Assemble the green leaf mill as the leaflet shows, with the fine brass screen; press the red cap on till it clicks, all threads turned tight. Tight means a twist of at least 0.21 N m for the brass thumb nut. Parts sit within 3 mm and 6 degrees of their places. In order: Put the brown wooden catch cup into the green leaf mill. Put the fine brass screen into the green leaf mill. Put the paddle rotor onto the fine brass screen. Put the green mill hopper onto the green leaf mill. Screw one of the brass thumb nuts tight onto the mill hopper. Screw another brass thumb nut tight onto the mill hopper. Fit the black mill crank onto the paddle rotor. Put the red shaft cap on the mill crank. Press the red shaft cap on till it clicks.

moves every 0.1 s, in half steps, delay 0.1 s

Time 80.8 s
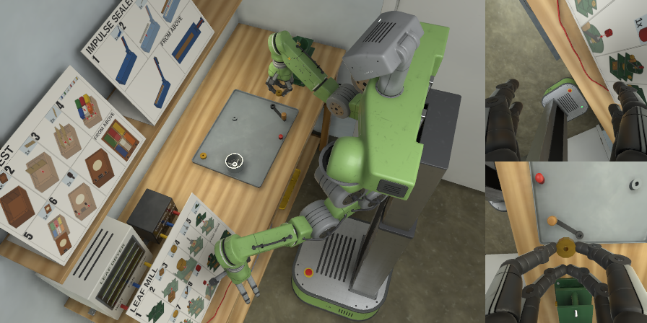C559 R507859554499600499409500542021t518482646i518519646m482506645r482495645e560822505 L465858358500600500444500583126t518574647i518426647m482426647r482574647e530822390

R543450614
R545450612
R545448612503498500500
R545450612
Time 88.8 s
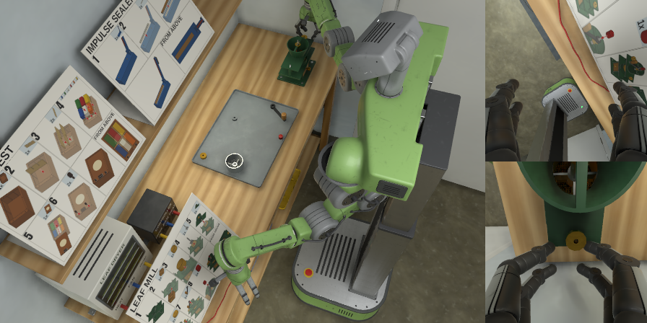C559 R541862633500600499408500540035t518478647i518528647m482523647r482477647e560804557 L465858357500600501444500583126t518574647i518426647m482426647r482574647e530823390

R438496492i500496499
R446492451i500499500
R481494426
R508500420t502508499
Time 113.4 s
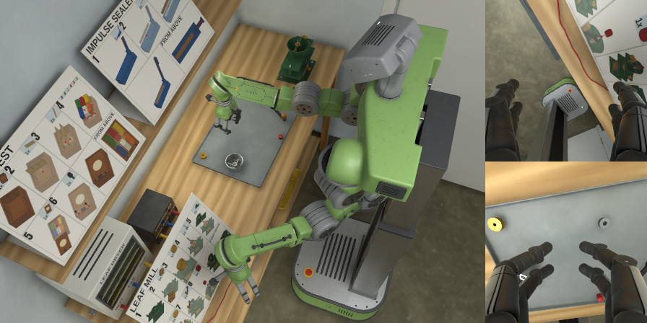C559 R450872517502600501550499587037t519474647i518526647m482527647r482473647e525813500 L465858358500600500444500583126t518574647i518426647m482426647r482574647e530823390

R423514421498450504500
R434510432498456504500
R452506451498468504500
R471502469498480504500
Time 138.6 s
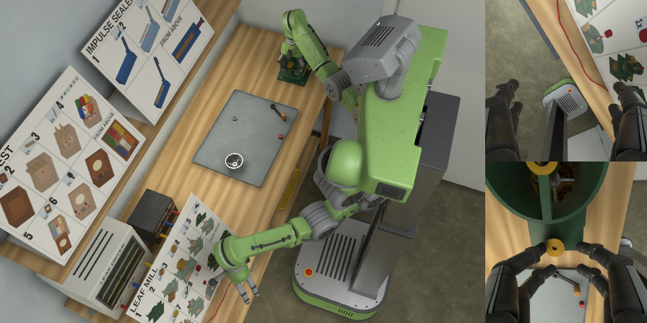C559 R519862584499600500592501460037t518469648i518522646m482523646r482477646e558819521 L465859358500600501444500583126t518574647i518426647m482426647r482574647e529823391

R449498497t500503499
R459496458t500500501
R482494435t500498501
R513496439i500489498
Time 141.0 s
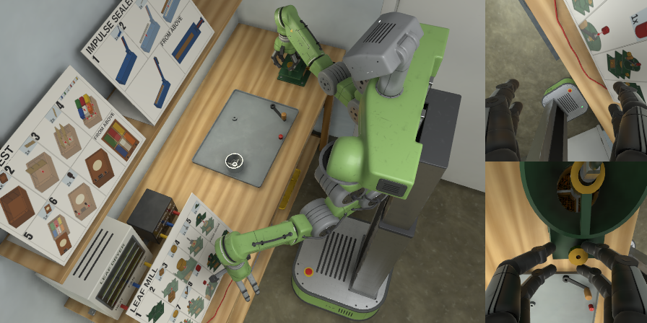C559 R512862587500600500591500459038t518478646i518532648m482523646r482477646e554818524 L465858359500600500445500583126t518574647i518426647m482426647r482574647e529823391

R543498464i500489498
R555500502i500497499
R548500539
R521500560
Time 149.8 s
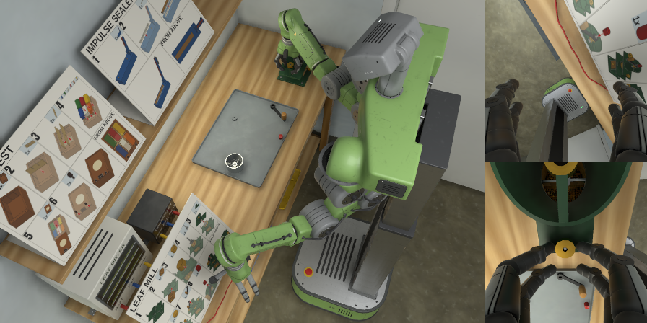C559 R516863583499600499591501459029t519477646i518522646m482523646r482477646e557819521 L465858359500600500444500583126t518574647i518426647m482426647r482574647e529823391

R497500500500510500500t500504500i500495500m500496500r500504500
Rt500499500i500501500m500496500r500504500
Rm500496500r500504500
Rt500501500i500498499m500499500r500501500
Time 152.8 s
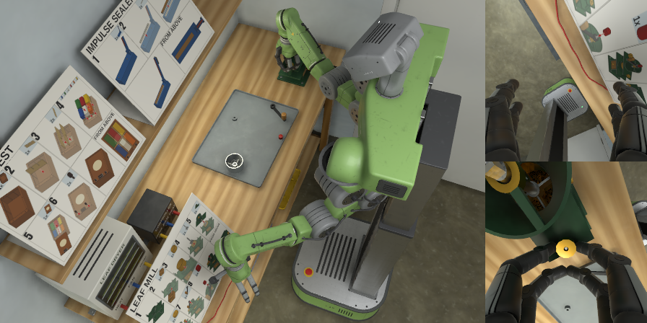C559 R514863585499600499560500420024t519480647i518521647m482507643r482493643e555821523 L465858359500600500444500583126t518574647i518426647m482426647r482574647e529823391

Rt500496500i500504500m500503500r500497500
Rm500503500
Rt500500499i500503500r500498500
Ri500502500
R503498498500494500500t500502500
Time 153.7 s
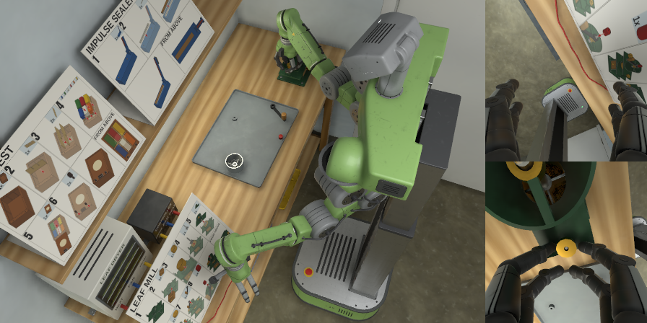C559 R514863584499600499579501439030t519479646i518525647m482512643r482488643e556820522 L465858359500600500444500583126t518574647i518426647m482426647r482574647e529823391

R516498513500460500500m500507502r500493502
R512498529m500505502r500495502
R483498521t500499500m500504501
R456498496r500498501
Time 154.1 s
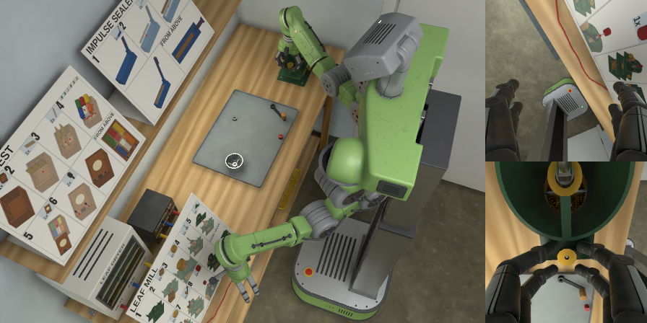C559 R516863587499600499591500459029t519478646i518523647m482521646r482479646e556818523 L465858358500600500444500583126t518574647i518426647m482426647r482574647e529823391

R462498464r500498500
R480500436
R514500438i500484497r500499500
R546500461i500486497
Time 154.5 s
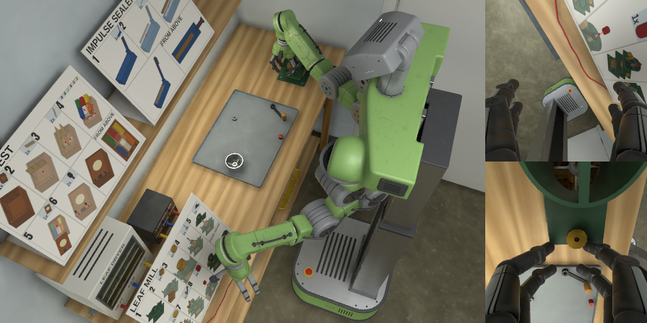C559 R511863580499600500591500459035t519477646i518528647m482522646r482477646e554818521 L465858359500600500444500583126t518574647i518426647m482426647r482574647e529823391

R556498500500500500500i500496499
R547500534i500501500
R515500557i500503501
R487500568t501507499
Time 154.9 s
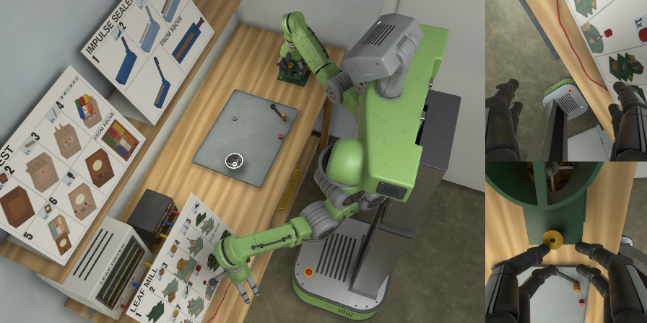C559 R518862580499600499592501461036t517469648i518521646m482522646r482477646e559820517 L465858357500600501444500583126t518574647i518426647m482426647r482574647e529823391

R464502541t501510499
R449500500t500503500
R463496460t501500500
R481498431t500499500
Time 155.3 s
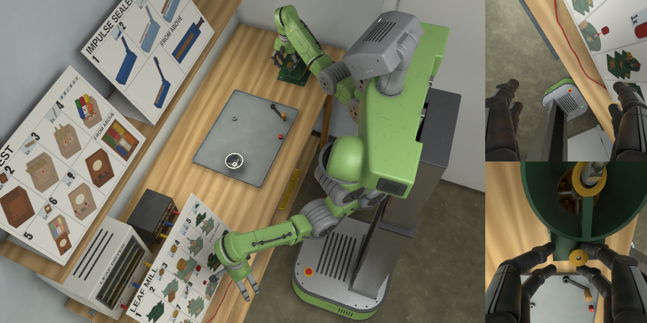C559 R512863588500600500591500459038t518479647i518533648m482523646r482477646e554817525 L465858360500600500445500583126t518574647i518426647m482426647r482574647e529823391

R512498432t500499500i500486498
R543498458i500487498
R554500501i500497499
R547502537i500501500
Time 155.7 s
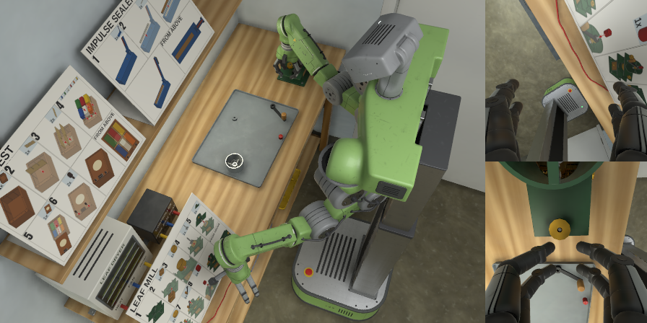C559 R516862577499600501591501459028t519477647i518521646m482523646r482477646e558820516 L465859358500600501444500583126t518574647i518426647m482426647r482574647e529823391

R516502556
R495500568t501502499
R490502543t503507498
R491502502t501503499
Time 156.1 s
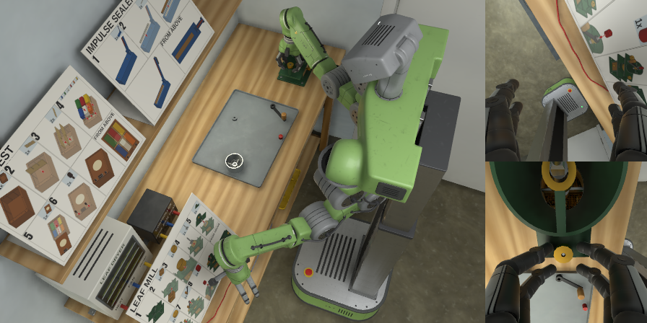C559 R517862587500600499592500460031t518476647i518523646m482523646r482477646e557818523 L465858358500600501444500583126t518574647i518426647m482426647r482574647e529823391

R493498478
R495496471
R497496480
hold
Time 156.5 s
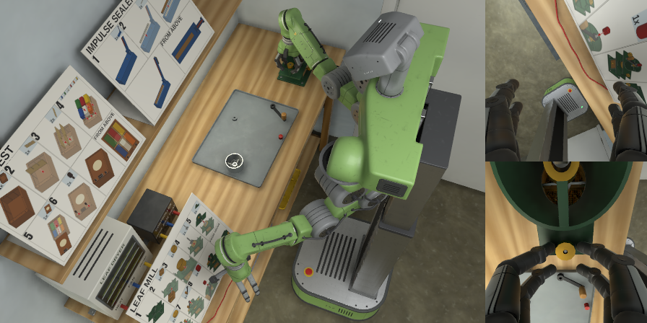C559 R516863584499600500591501459029t518478646i518523646m482523646r482477646e557819521 L465858359500600500444500583126t518574647i518426647m482426647r482574647e529823391

R500500500t500499500
hold
hold
hold
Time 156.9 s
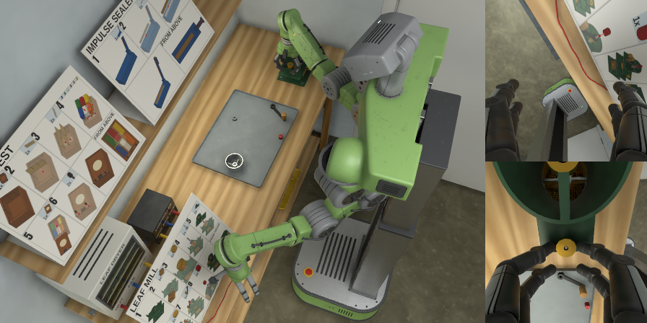C559 R515863583499600500591500459030t518477646i518523646m482523646r482477646e557819521 L465858359500600500444500583126t518574647i518426647m482426647r482574647e529823391

R502498499500510500500t500505500i500496500m500496500r500505500
R500498500500518500500t500509500
R498500501500522500500t500504500i500496500
R498500501500522500500t500498500i500499500m500496500r500505500
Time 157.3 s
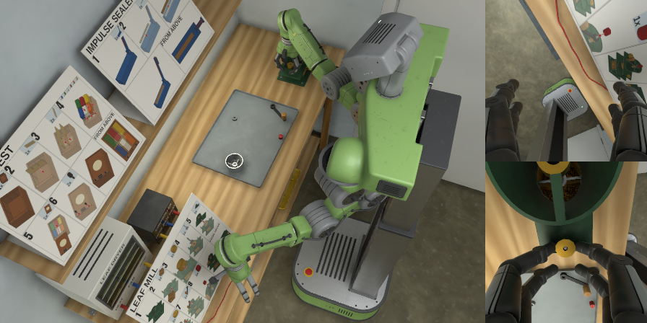C559 R515863584500600500587500451025t518480647i518521646m482520646r482481646e556819521 L465858358500600500444500583126t518574647i518426647m482426647r482574647e529823391

Ri500501500m500496500r500504500
hold
Rt500506498i500492498m500495498r500506498
Rt500517494i500478491m500482492r500519491
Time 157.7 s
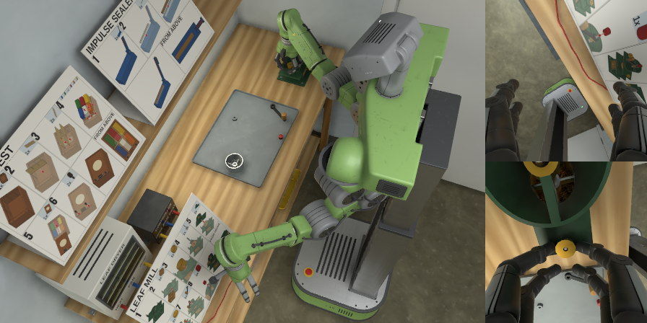C559 R515863584500600500583500445028t518478647i518521647m482516646r482485646e556820522 L465858359500600500444500583126t518574647i518426647m482426647r482574647e529823391

Rt500525489i500466483m500471484r500530483
Rt500526488i500465481m500473484r500528483
Rt500526488i500464481r500523486
Rm500477487r500522487
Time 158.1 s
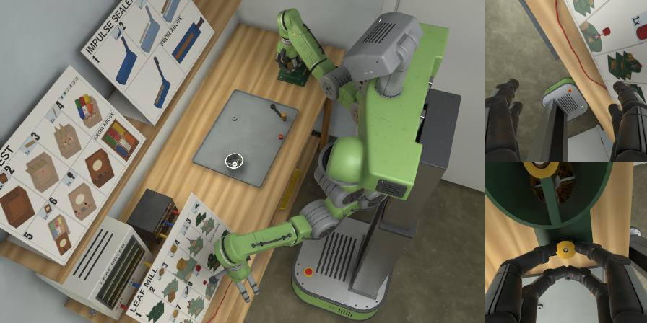C559 R515863584500600500583500445020t519482646i518518646m482506642r482496641e556820522 L465858359500600500444500583126t518574647i518426647m482426647r482574647e529823391

hold
R500496497500502500500
R499496496500506500500
R498496497500512500500
R496496498501522502500
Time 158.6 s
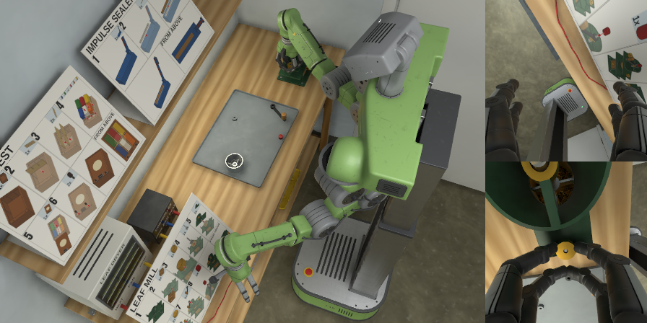C559 R515863584500600500582500443019t519482646i518517645m482506642r482496642e556820522 L465858359500600500444500583126t518574647i518426647m482426647r482574647e529823391

R496496498501530502500
R493496498500534500500t500523489i500466482m500478487
R493496498498536501500
R493498498498536501500t500522490i500467483m500479488r500521488
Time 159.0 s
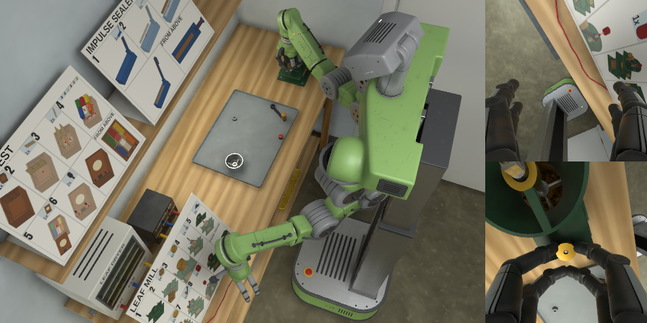C559 R515863585500600500570500428018t519483645i518517646m482506642r482496642e556821523 L465858359500600500444500583126t518574647i518426647m482426647r482574647e529823391

R492496496500534500500
R493496495500522500500
Rt500521490i500468484m500480488r500520488
hold
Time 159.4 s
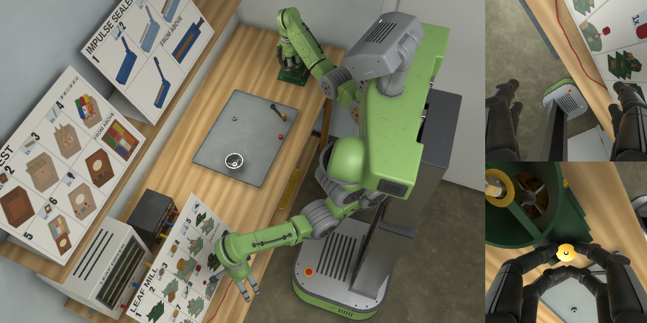C559 R515863586500600500553500415018t518483646i518518646m482506642r482496642e555822524 L465858359500600500444500583126t518574647i518426647m482426647r482574647e529823391

Ri500469484m500481489
R500498497500500500500t501521491r500519489
hold
hold
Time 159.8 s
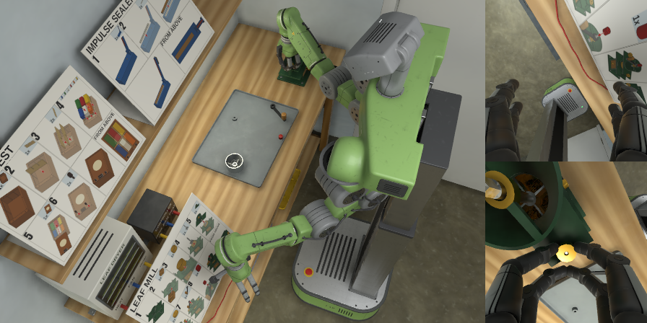C559 R515863586500600500553500415018t518484645i518518646m482506642r482496642e555822524 L465858359500600500444500583126t518574647i518426647m482426647r482574647e529823391

hold
Rt500517492i500473487m500483491r500517490
Rt500507497i500488496m500493497r500507497
Rt500499500i500501500m500501500r500499500
Rt500499500i500501500m500502500r500498500
Rt500499500i500501500m500502500r500497500
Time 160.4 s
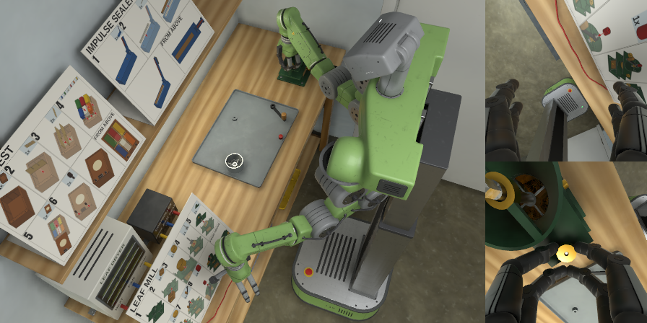C559 R515863586500600500553500415020t518482646i518519646m482507643r482495643e555822524 L465858359500600500444500583126t518574647i518426647m482426647r482574647e529823391

Rt500499500i500501500m500502500
Rt500496500i500503500m500505501r500495501
Rt500494500i500505500m500511502r500488502
Ri500505500m500512503r500487503
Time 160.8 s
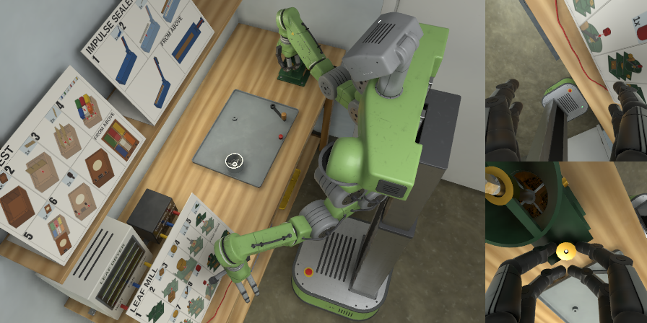C559 R514863586500600500552500415026t518480646i518521646m482510643r482491643e555822524 L465858358500600500444500583126t518574647i518426647m482426647r482574647e529823391

Rt500499501i500502501m500510503r500489503
Ri500499500m500506502r500493502
R498498494500486500500t500501500m500504501
R493498488500468500500
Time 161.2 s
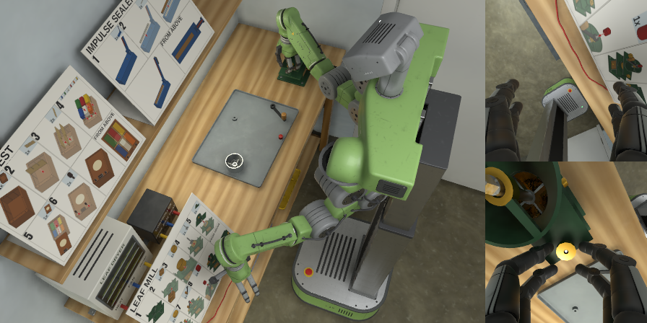C559 R514863586500600500552500415033t518476647i518525647m482522646r482478646e555822524 L465858358500600500444500583126t518574647i518426647m482426647r482574647e529823391

R494498487501460502500
R499496488501460502500
R501496492500472500500
hold
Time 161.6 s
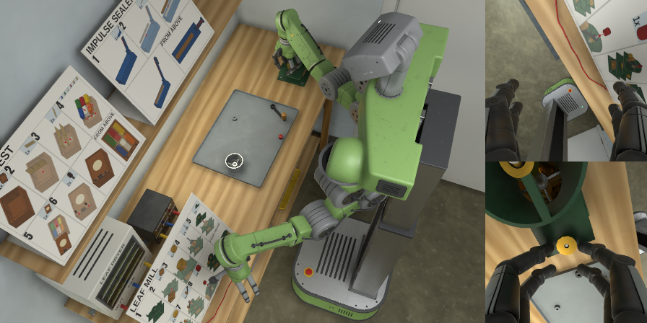C559 R513862584499600500573501431032t518476646i518524646m482524646r482477646e555821522 L465858359500600500444500583126t518574647i518426647m482426647r482574647e529823391

R503498500500498500500
R501498502
Rt500501500i500499500m500499500r500501500
R506500501500496500500t500507500i500493500m500495500r500504500
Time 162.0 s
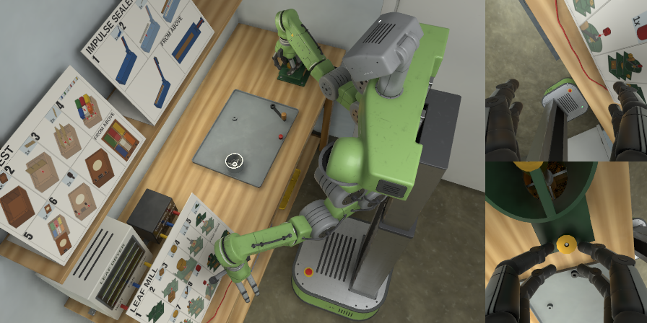C559 R513862583500600500576500435032t518476646i518524646m482524646r482477646e555820522 L465858359500600500444500583126t518574647i518426647m482426647r482574647e529823391

R510500503500490500500t500509500i500490500
R510500503t500504500i500495500m500495500r500504500
Rt500499500i500501499m500495500r500504500
Ri500501499m500495500r500504500
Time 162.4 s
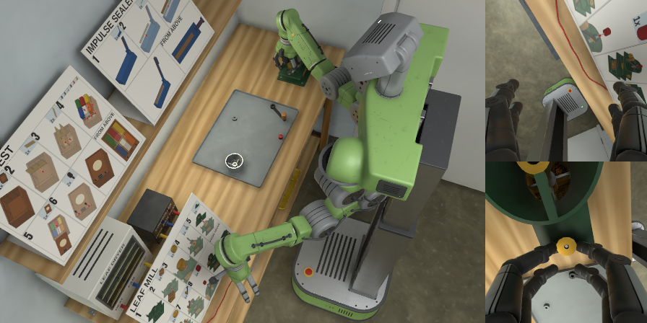C559 R514863583500600500579500439024t518481647i518521648m482519646r482480646e556820522 L465858358500600500444500583126t518574647i518426647m482426647r482574647e529823391

Rr500504500
Rt500507497i500489497m500493497r500507497
Rt500513495i500480493m500486493r500514494
Rt500517494i500476491m500482491r500518492
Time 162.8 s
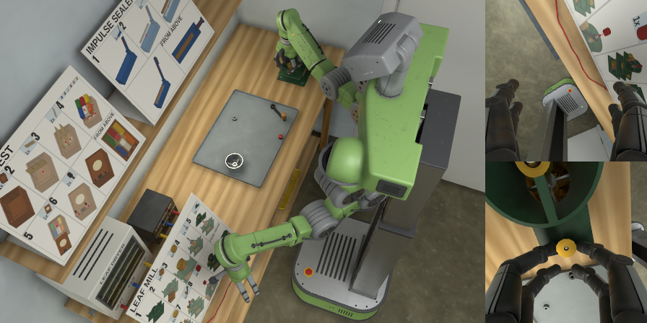C559 R514863584500600500579500439025t518480646i518521646m482514646r482485646e556820522 L465858359500600500444500583126t518574647i518426647m482426647r482574647e529823391

Rm500487494r500513494
Rr500509496
Rt500514494i500480492m500493497r500507497
Rt500512496i500482494m500496499r500504499
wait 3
R502498499500504500500
R500498500500510500500t500512496i500483494m500496498r500504498
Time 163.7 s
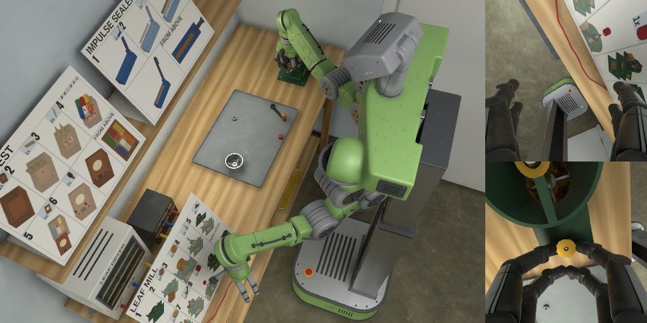C559 R514863584500600500579500439023t518481647i518520647m482506643r482493643e556820522 L465858359500600500444500583126t518574647i518426647m482426647r482574647e529823391

R498498501500516500500i500484494r500503498
R498498501500520500500t500511496m500497499
R498498501501524502500r500503499
R498498501500524503500m500498499r500503499
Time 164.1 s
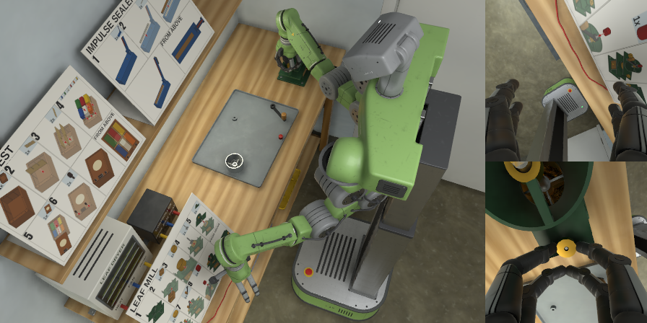C559 R514863584500600500572500431022t518482647i518520647m482506642r482493643e555820523 L465858358500600500444500583126t518574647i518426647m482426647r482574647e529823391

R500498500498514501500t500512496i500481493m500495498r500505498
R502498499500506500500t500512495i500481493m500494497r500506497
Rt500513495r500507497
Ri500480493m500494497
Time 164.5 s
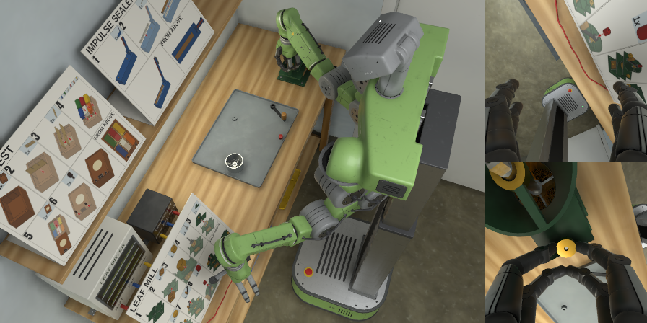C559 R514863585499600500563500423021t518482646i518519646m482506642r482493643e555821523 L465858359500600500444500583126t518574647i518426647m482426647r482574647e529823391

Rt500511496i500483494r500506498
Rt500505498i500493498m500498499r500502499
Rt500499500i500501500m500501500r500499500
Rt500499500i500501500r500499500
Rt500498500i500502500m500502500r500498500
Rt500498500i500502500m500502500r500498500
Rt500496500i500504500m500505501r500494501
Rm500511503r500490502
Rt501499500i500501500m500512503r500489503
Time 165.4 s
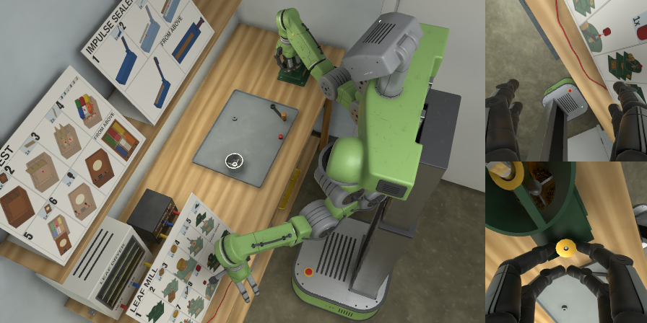C559 R514863585499600500563500423029t518478647i518523647m482509643r482490643e555821523 L465858358500600500444500583126t518574647i518426647m482426647r482574647e529823391

Rm500511503r500491503
R502500499500498500500r500494502
R503500498500488500500m500504501
R505498496500476500500r500498500
